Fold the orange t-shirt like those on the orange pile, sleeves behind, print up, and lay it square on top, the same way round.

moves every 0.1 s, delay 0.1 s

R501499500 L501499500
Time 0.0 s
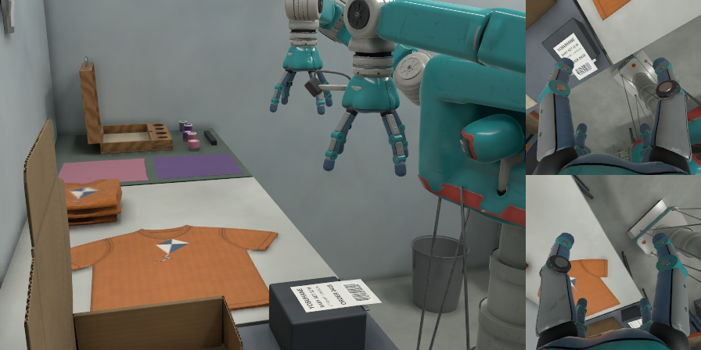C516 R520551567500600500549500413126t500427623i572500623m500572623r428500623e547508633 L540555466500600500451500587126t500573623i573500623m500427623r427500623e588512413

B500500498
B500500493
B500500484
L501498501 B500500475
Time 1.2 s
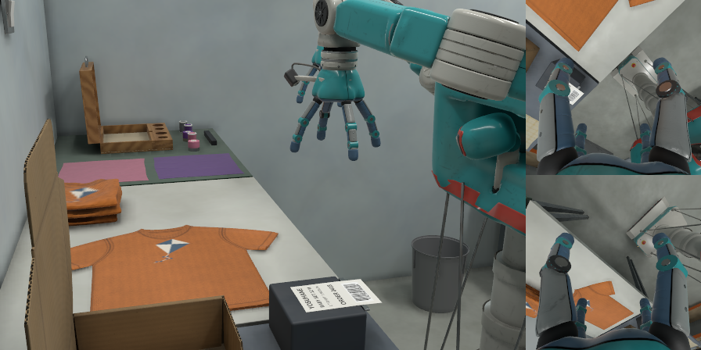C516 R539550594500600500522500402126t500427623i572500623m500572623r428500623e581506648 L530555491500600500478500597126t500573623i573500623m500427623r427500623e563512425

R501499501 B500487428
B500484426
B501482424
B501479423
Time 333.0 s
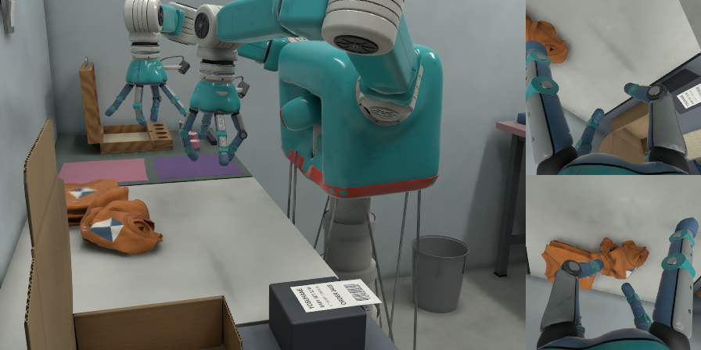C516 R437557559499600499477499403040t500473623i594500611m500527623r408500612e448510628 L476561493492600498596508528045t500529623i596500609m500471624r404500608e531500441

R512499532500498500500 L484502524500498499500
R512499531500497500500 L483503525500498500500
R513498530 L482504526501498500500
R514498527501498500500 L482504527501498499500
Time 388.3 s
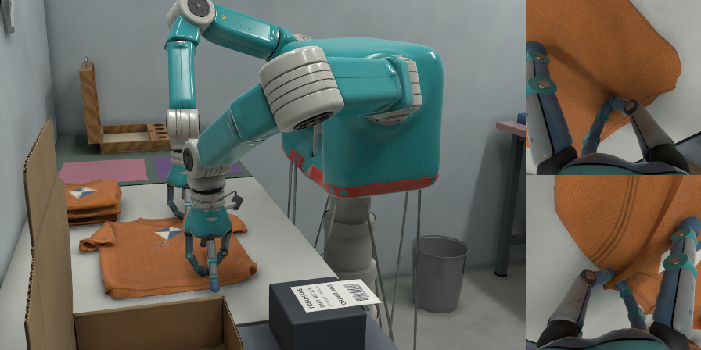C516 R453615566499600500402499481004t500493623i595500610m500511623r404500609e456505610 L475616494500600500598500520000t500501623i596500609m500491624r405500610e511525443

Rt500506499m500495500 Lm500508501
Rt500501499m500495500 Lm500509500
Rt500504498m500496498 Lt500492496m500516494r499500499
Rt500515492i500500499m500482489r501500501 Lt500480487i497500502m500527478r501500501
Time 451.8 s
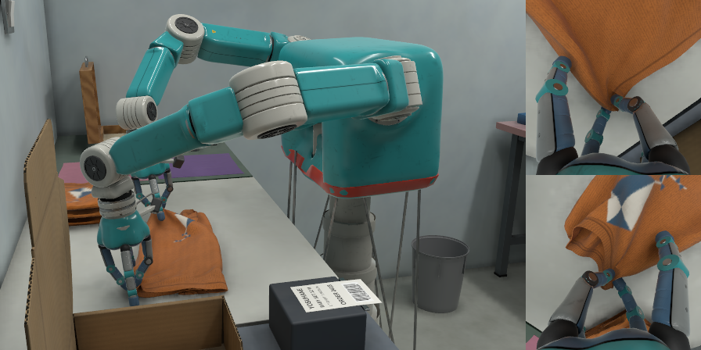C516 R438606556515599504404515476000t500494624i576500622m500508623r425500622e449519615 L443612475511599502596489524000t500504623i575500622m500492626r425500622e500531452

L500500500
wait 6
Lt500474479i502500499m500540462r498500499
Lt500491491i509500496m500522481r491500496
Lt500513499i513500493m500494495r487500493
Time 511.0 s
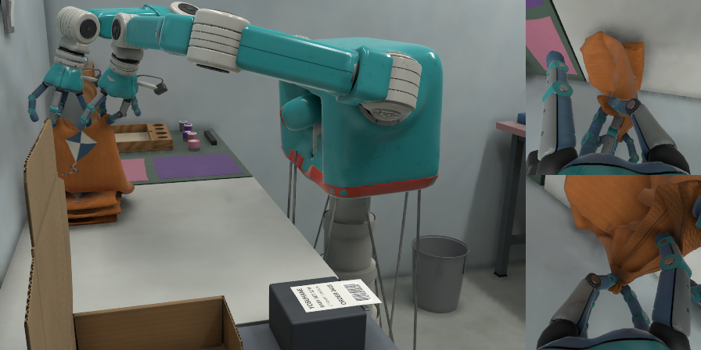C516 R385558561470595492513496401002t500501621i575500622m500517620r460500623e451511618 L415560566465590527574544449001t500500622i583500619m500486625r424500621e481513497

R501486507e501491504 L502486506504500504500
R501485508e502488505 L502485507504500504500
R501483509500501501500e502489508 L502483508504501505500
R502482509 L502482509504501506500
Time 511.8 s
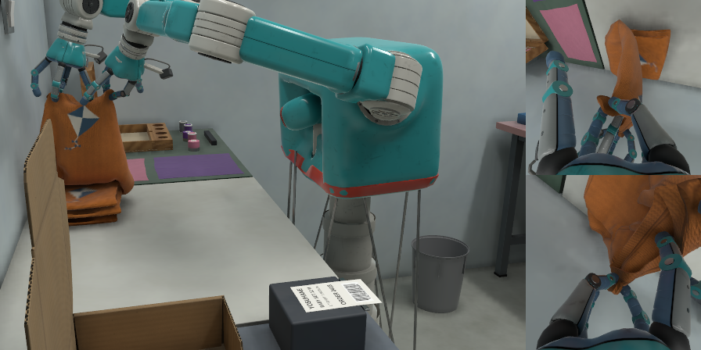C516 R385545568469595492512496401002t500501621i575500622m500517620r460500623e452502624 L416547573453580538566560455001t500500622i583500619m500486625r424500621e483508493

R506478507 L507478507506501507500
R507479506500500501500 L507479506505501506500t500475479
R507478505 L507479505505501505500e505490494
R508478506500500501500 L508478505505501505500
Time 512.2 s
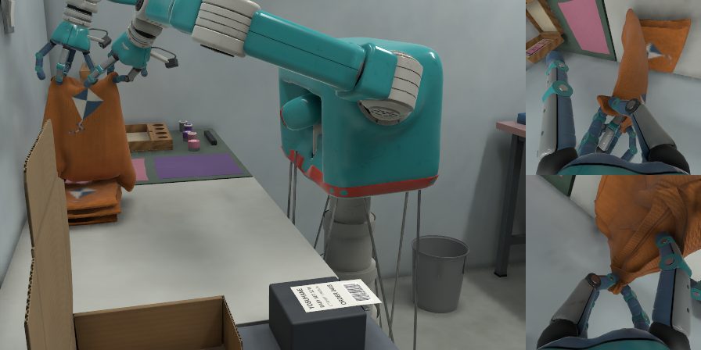C516 R387537571468594492512496401002t500501621i575500622m500517620r460500623e453498628 L418538576446571545559570459001t500500622i583500619m500486625r424500621e484505490

R509479506 L509479505504501505500
R508479506500500501500 L508480505504501504500
R507480505 L508480505504501504500
R508481505499500501500 L508481505504501504500
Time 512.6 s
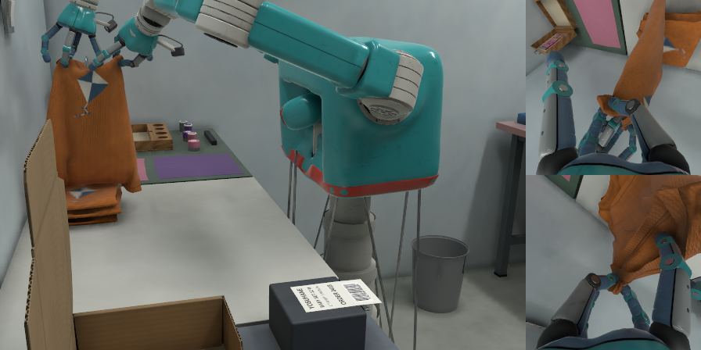C516 R391528574467594492512496401002t500501621i575500622m500517620r460500623e455493631 L421529578442564550553576464000t500499621i583500619m500486625r424500621e486501488

R508482505e507488507 L508482504504501504500
R507483505500500501500e507489504 L508484504503501504500
R507485503 L508485504503501503500
R506487503500500501500 L506487503503501503500
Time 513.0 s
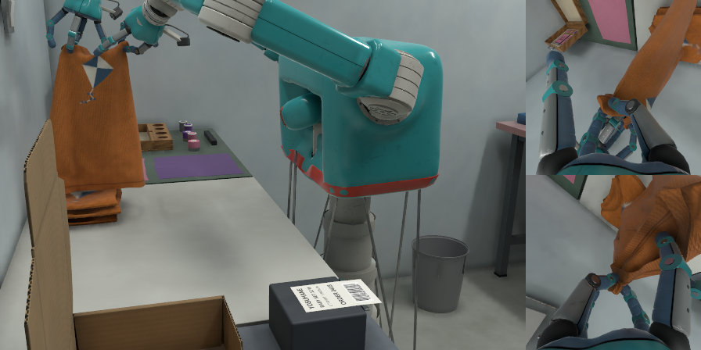C516 R393520576466594491512495401002t500501621i575500622m500517620r460500623e458488633 L424522580439558554548581467000t500499621i583500619m500485625r424500621e488499486

R505488503 L505489503502501503500
R504493502 L504493502
L502496500
L501498500
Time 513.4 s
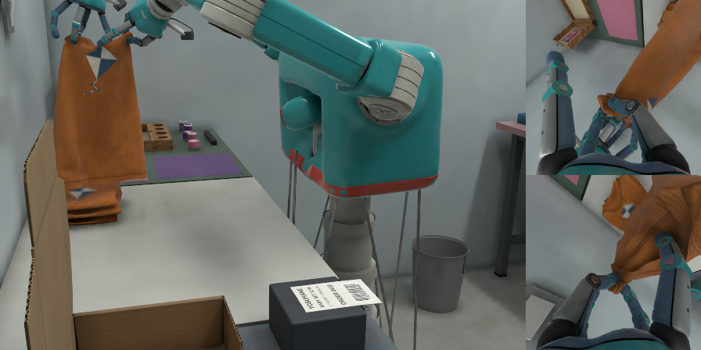C516 R395516577465593491512495401002t500501621i575500622m500517620r460500623e459486634 L426517581438554557545584469000t500499621i583500619m500485625r424500621e489498486

hold
R501498500
hold
hold
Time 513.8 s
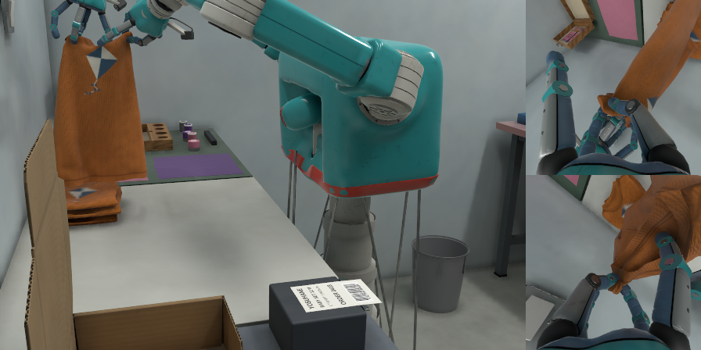C516 R395516577465593491512495401002t500501621i575500622m500517620r460500623e459486634 L426517581438554557545584469000t500499621i583500619m500485625r424500621e489497486

hold
B498500502
B490500514
B479499532
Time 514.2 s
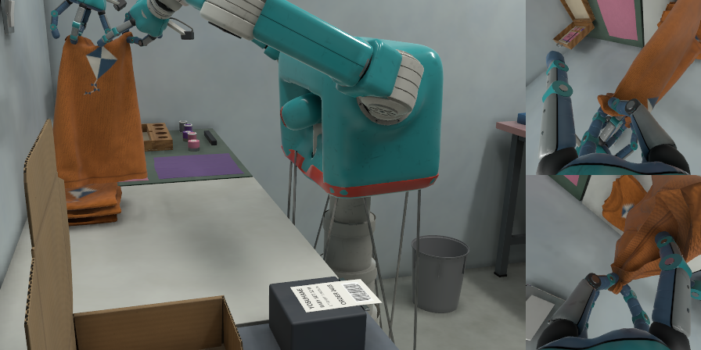C516 R395516577465593491512495401002t500501621i575500622m500517620r460500623e459486634 L426518581438554557545584469000t500499621i583500619m500485625r424500621e489497486

R505496499 L505497499 B470500546
B467501549
L501499501500499500500 B471503549
B481504539
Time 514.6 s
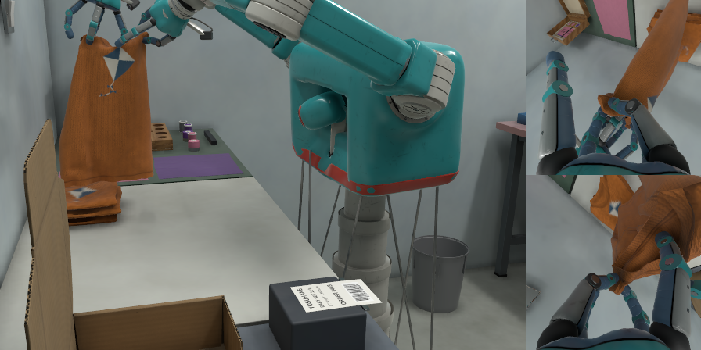C516 R408516566466593488522495403002t500501621i575500622m500517620r460500623e465486629 L438517574433554551547584474000t500499621i583500619m500485625r424500621e509497484

hold
hold
R499500502 L499499501
R502497504499500501500 L503497503500501500500
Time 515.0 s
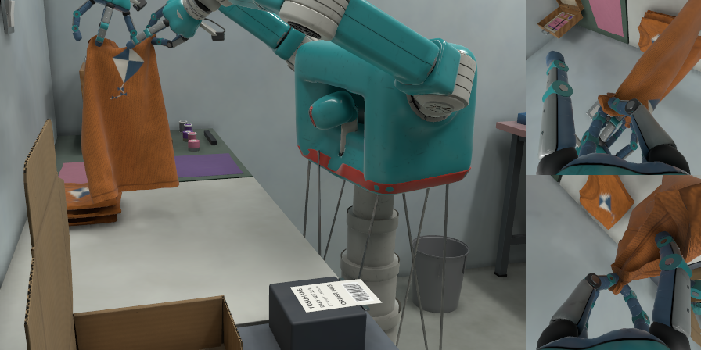C516 R412517557467593486528496404002t500501621i575500622m500517620r460500623e466486625 L442518567429554546550584477000t500499621i583500619m500485625r424500621e520497483

hold
hold
hold
hold
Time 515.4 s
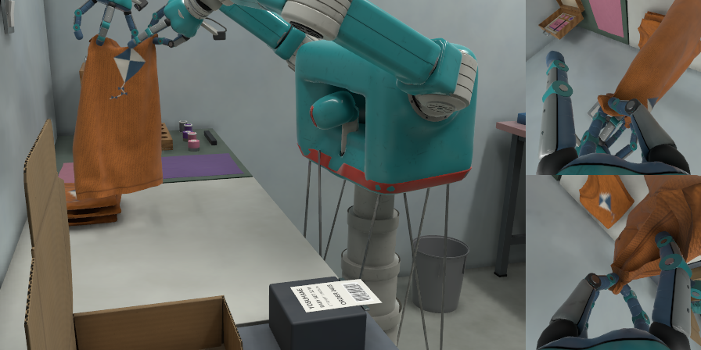C516 R413516558466593485528495404002t500501620i575500622m500517620r460500623e466486626 L443517568430554546550584477000t500499621i583500619m500485625r424500621e520497483

hold
hold
B500500500
L500499500
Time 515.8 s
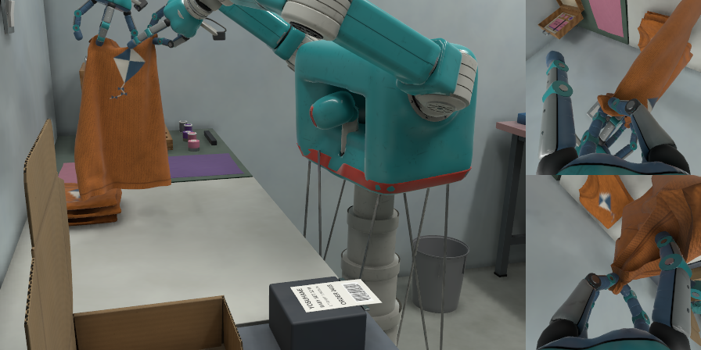C516 R413516558466593485528495404002t500501620i575500622m500517620r460500623e466486626 L443517568430554546550584477000t500499621i583500619m500485625r424500621e520497483

hold
hold
hold
hold
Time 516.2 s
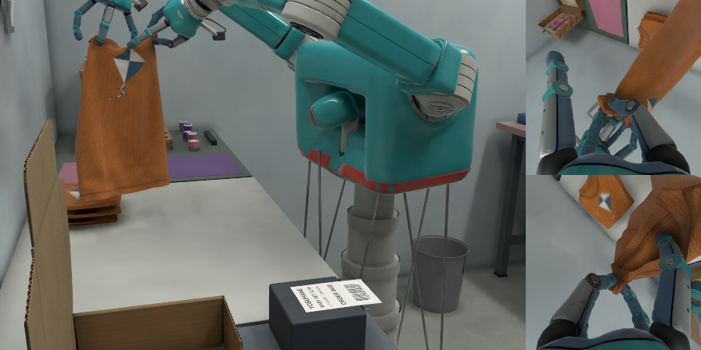C516 R413516558466593485528495404002t500501620i575500622m500517620r460500623e466486626 L442517567430554546550584477000t500499621i583500619m500485625r424500621e520498483

hold
hold
hold
hold
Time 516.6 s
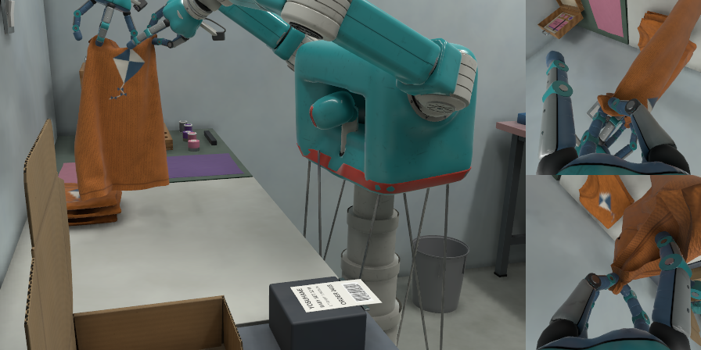C516 R413516558466593485528495404002t500501620i575500622m500517620r460500623e466486626 L442517567430554546550584477000t500499621i583500619m500485625r424500621e520498483

hold
hold
hold
hold
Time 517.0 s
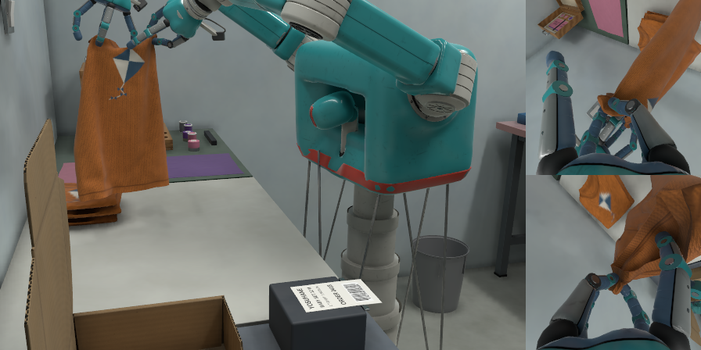C516 R413516558466593485528495404002t500501620i575500622m500517620r460500623e466486626 L442517567430554546550584477000t500499621i583500619m500485625r424500621e520498483

hold
hold
hold
hold
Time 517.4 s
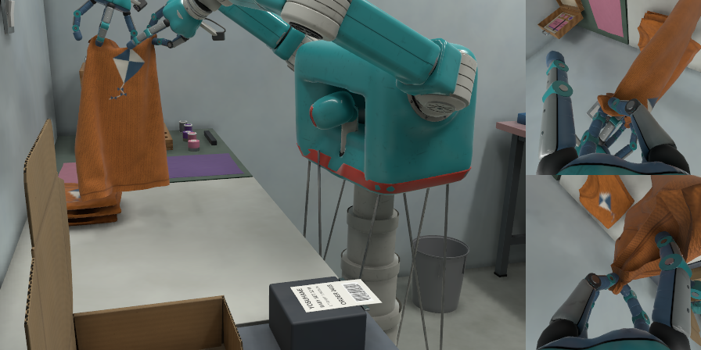C516 R413516558466593485528495404002t500501620i575500622m500517620r460500623e466486626 L442517567430554546550584477000t500499621i583500619m500485625r424500621e520498483

hold
hold
hold
hold
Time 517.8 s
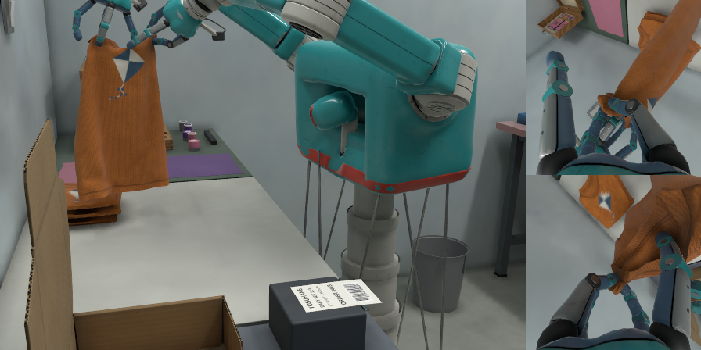C516 R413516558466593485528495404002t500501620i575500622m500517620r460500623e466486626 L442517567430554546550584477000t500499621i583500619m500485625r424500621e520498483

hold
hold
R506499502500500499500 L506498501499500499500
R511499503501501499500 L512498502497501498500
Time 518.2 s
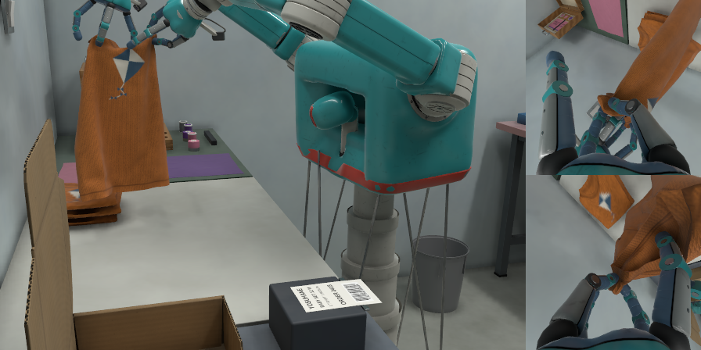C516 R413516558466593485528495404002t500501620i575500622m500517620r460500623e466486626 L442517567430554546550584477000t500499621i583500619m500485625r424500621e520498483

R514498504501502498500 L515498502496501497500
R515498504501502498500 L516499502496501497500
R516499504502502497500 L517500502495502497500
R517500504502502497500 L518500503495502496500
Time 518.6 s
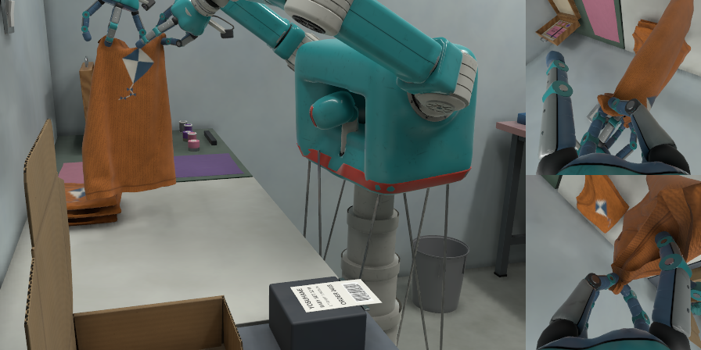C516 R418516559469594487526496404002t500501621i575500622m500517620r460500623e467485628 L448518568432559544553580472000t500499621i583500619m500485625r424500621e522495483

R518501504502502497500 L519500503494501496500
R518502505502502496500 L519502503494502495500
R517502505502503496500 L518503503494502495500
R516503505502503496500 L517503503493502495500
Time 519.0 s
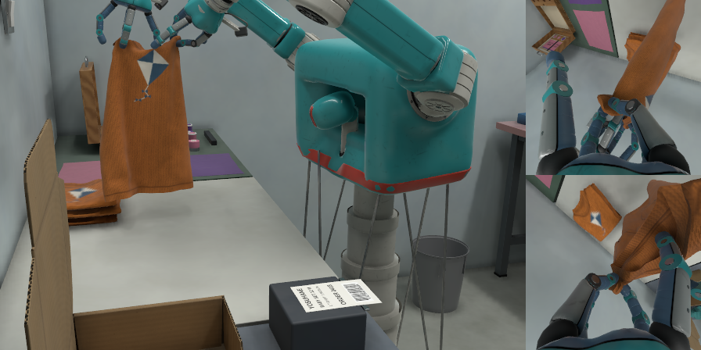C516 R425517561473596491523497403002t500501621i575500622m500517620r460500623e467484630 L455519569437566541556575465000t500499621i583500619m500485625r424500621e523492484

R515504505502502496500e502496505 L516504504493502495500
R514505506501502497500 L515505504494502495500
R514507505500503497500 L514508503495501494500
R513511504500502496500 L512511503496501494500
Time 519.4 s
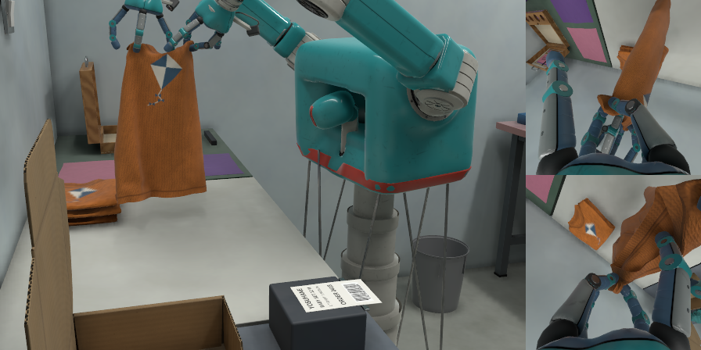C516 R432520563478597495519499402002t500501621i575500622m500517620r460500623e468482632 L463521570444575535560566455000t500499622i583500619m500486625r424500621e524489486

R510513504501502496500 L510513503496501495500
R509514504501502497500 L509514502496501495500
R508514503500502498500 L509513502496501496500
R507513503500501498500 L508513502496501496500
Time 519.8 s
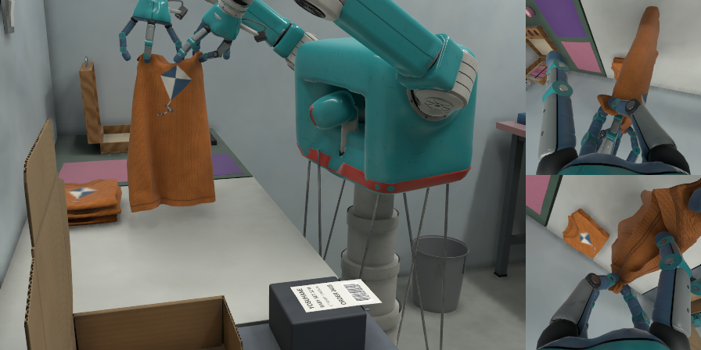C516 R436526565483598496515499401002t500501621i575500622m500517620r460500623e466484635 L467528571451581531565558451001t500500622i583500619m500486625r424500621e523490488

R506511503500501498500 L506512502497501496500
R505509502500501498500 L504510502498501497500
R503505501
R502501501
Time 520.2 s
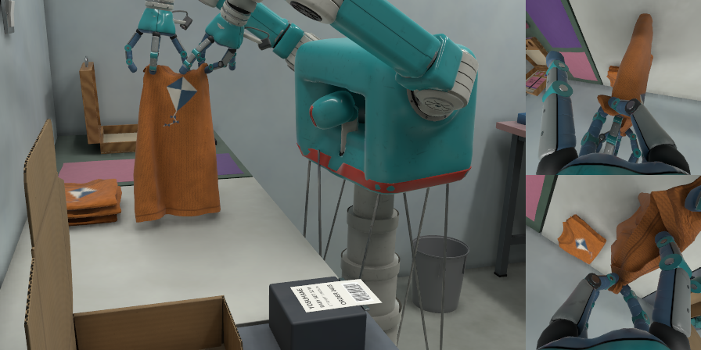C516 R439532565486599496514498401002t500501621i575500622m500517620r460500623e465485637 L470533571456585528567552447001t500500622i583500619m500486625r424500621e521491489

L501499500
hold
hold
hold
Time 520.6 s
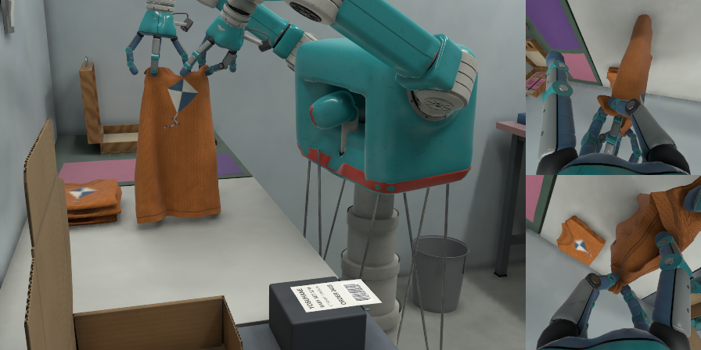C516 R439532566486599496514498401002t500501621i575500622m500517620r460500623e465486637 L470534571456585528567552447001t500500622i583500619m500486625r424500621e521491489

hold
hold
hold
hold
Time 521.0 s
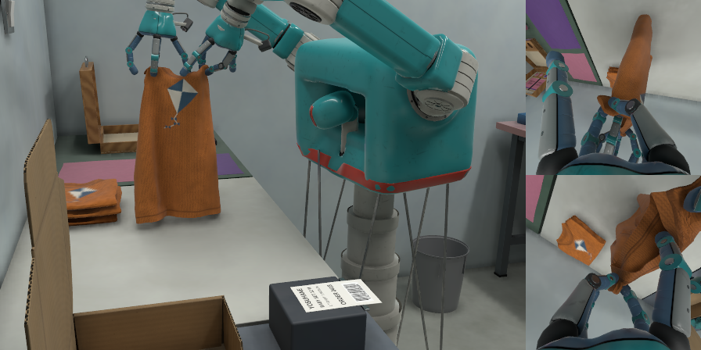C516 R439532566486599496514498401002t500501621i575500622m500517620r460500623e465486637 L470534571456585528567552447001t500500622i583500619m500486625r424500621e521491489

hold
hold
hold
hold
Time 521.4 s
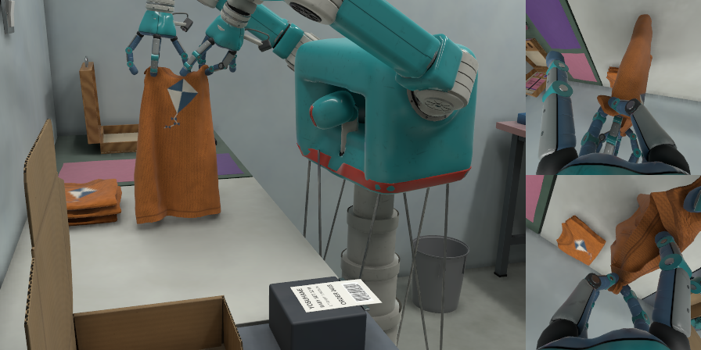C516 R439532566486599496514498401002t500501621i575500622m500517620r460500623e465486637 L470534571456585528567552447001t500500622i583500619m500486625r424500621e521491489

hold
hold
R502501498 L501502497499500499500
R503505494499500500500 L502505494
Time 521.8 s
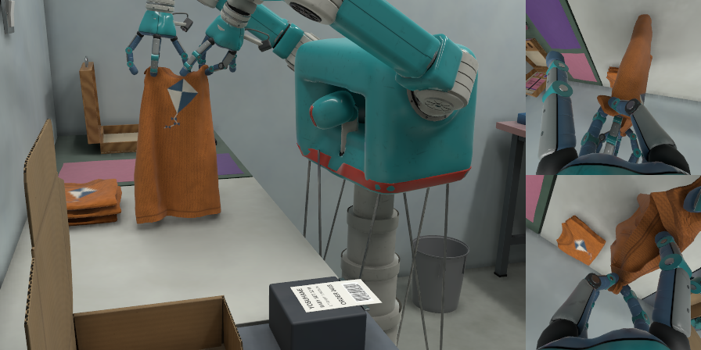C516 R439532566486599496514498401002t500501621i575500622m500517620r460500623e465486637 L470534571456585528567552447001t500500622i583500619m500486625r424500621e521491489

R503507492498500500500 L503507492499500499500
R503507491e500501495 L503508491499500499500
R504508491498500499500e500501494 L504509491499500498500
R504509489498500499500 L504509489499500498500
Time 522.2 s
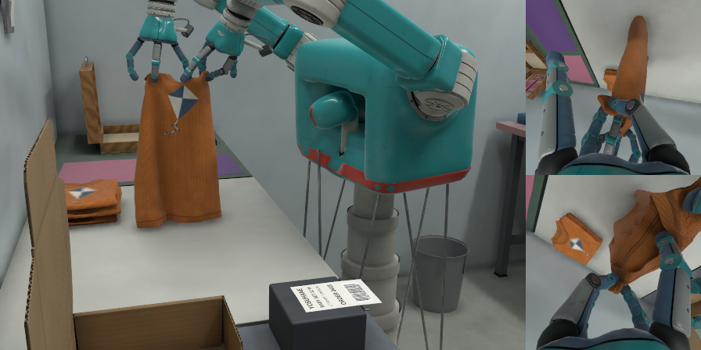C516 R440536562486599495514497401002t500501621i575500622m500517620r460500623e464487635 L470537568457586527568550446001t500500622i583500619m500486625r424500621e521493487

R504510488498500499500 L504510488499500498500
R504511487497500500500 L504511487498500498500
R505512486496500500500 L504512486498500498500
R506512486495500499500 L505512485498500498500e505503489
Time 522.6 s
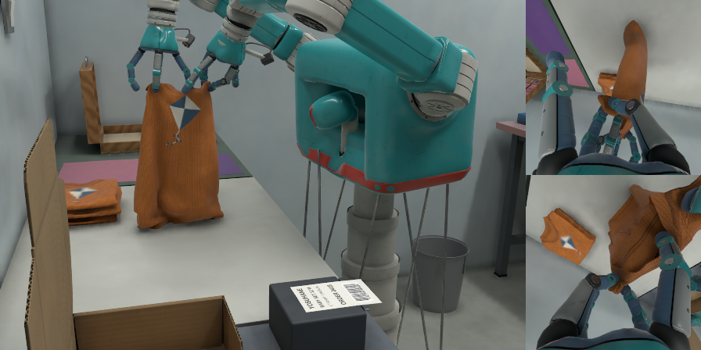C516 R441541557487599492514493401002t500501620i575500622m500517620r460500623e463488632 L472542562460588525569547445001t500500622i583500619m500486625r424500621e522495482

R506512485495501498500 L505512484498500498500
R506512484495500498500 L505512483498500498500
R505513482495500499500 L505513482497500497500
R505513482495500499500 L505513482497500497500
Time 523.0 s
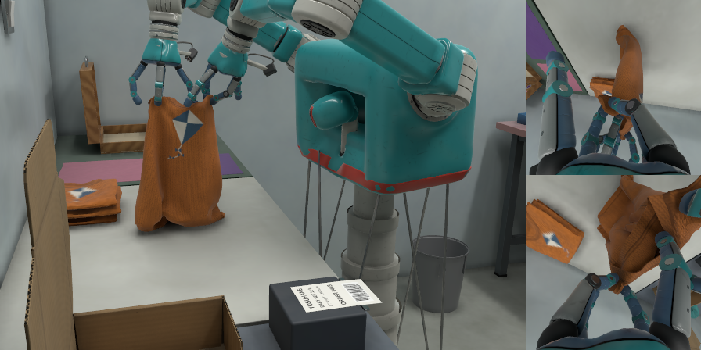C516 R443547550489598485513486402003t500501620i575500622m500517620r460500623e462492629 L474548555463590523570543444001t500500622i583500619m500486625r424500621e524497477

R506514483495500499500e499506491 L506514483498500497500
R506514484495500499500 L506514483498499498500
R506514484495500498500 L505515483497499498500
R505514484495500498500 L505515484497500498500
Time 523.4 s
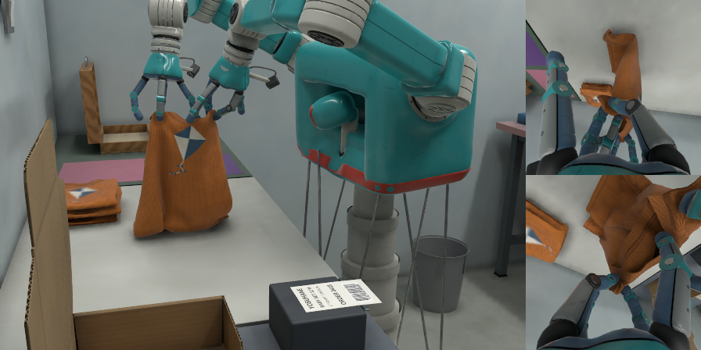C516 R445554542491597478513479403003t500501620i575500622m500517620r460500623e461495625 L476555547466592519572539443001t500500622i583500619m500486625r424500621e526500472

R505514485495499499500 L505515484498500498500
R505514485495499499500 L505514484498500498500
R505514486496499498500 L505514486498500499500
R505514487496500498500 L504514487498500499500
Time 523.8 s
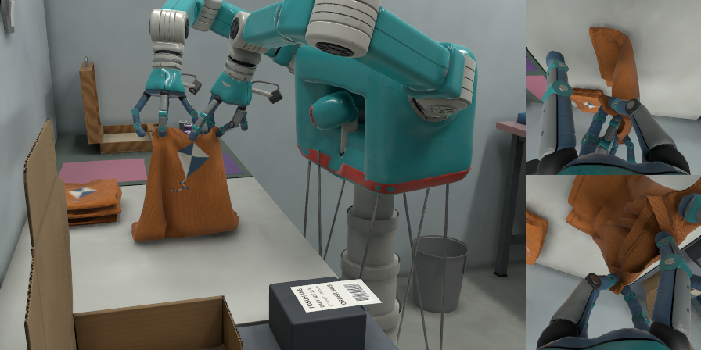C516 R447560535493596472513473405003t500502620i575500622m500517620r460500623e459501621 L477561540468593517573535442001t500500622i583500619m500486625r424500621e528504468

R504514487496500499500 L504513487498500498500e504503494
R504513488496499499500 L504513488498500498500
R504512490496499499500 L504512489498499499500t500475478
R504511490496500499500 L503512489498499499500
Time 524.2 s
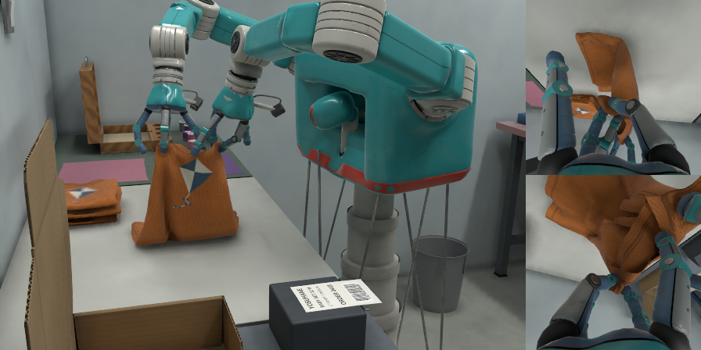C516 R448567528496594466513466407003t500502620i575500622m500518620r460500623e458506618 L479569534471595514574531441001t500500622i583500619m500486625r424500621e530506465

R504510491497500499500 L503510490
R503509492497500499500 L503509492499500499500
R503508493498500499500e501504495 L503508493498500499500
R503507494498499499500 L503507494
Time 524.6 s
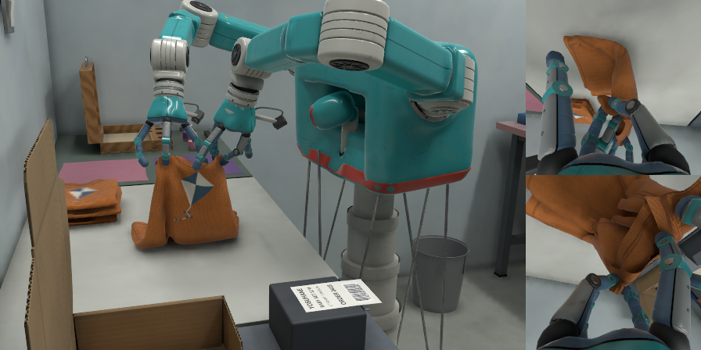C516 R449572524497592461513462409003t500502620i575500622m500518620r460500623e458510616 L480574529472595512575529441001t500500622i583500619m500486625r424500621e531508462

L502503496
R501500500 L501500499
hold
hold
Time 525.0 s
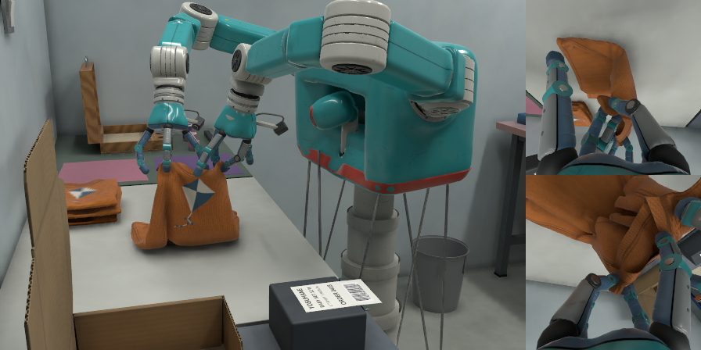C516 R450575522498591459514460409003t500502620i575500622m500518620r460500623e458511614 L480576527472596510575528440001t500500622i583500619m500486625r424500621e532509461

hold
hold
hold
R500498501500501500500 L500499502 B500500501
